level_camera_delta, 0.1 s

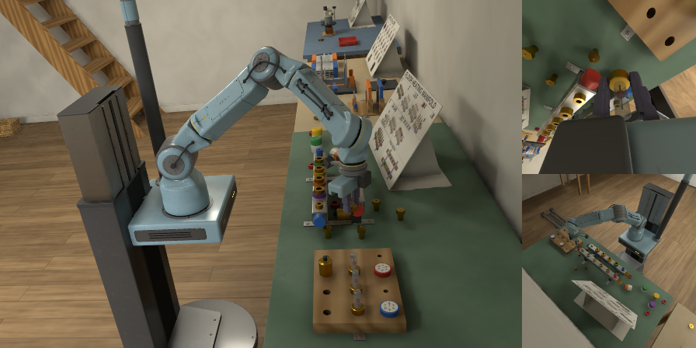R 164 640 1084, 0 100 0, -70 1 -72, 27. Base. Camera 1591, -5 44 90, 99 11 0

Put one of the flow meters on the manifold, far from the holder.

R507476560500487501473 B500500500
